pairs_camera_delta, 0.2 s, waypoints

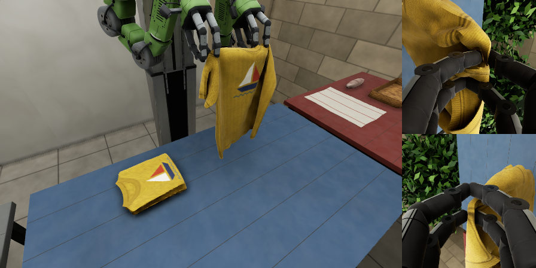R 20 -213 481, 34 94 4, -38 10 92, 0, tips 18 -4 147, 18 5 148, -18 8 148, -18 -8 149. L 173 -268 566, 34 94 4, 39 -10 -92, 0, tips 19 22 145, 18 6 142, -18 -7 148, -18 2 147. Base. Camera 612, 2 -74 -67

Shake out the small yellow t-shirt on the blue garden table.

R: position x=-16 y=-7 z=+11 rotation rx=+1.4 ry=-0.8 rz=+0.9 thumb thumb_x=+0 thumb_y=+30 thumb_z=-20 index index_x=+0 index_y=-44 index_z=-35 middle middle_x=+0 middle_y=-47 middle_z=-35 ring ring_x=+0 ring_y=+46 ring_z=-35 | L: position x=-15 y=-7 z=+10 rotation rx=+1.5 ry=-0.4 rz=+0.5 grip=-1 thumb thumb_x=-1 thumb_y=-25 thumb_z=-11 index index_x=+0 index_y=+30 index_z=-25 middle middle_x=+0 middle_y=+45 middle_z=-34 ring ring_x=+0 ring_y=-40 ring_z=-32 | base forward=+0 left=+0 turn_left=+0.0
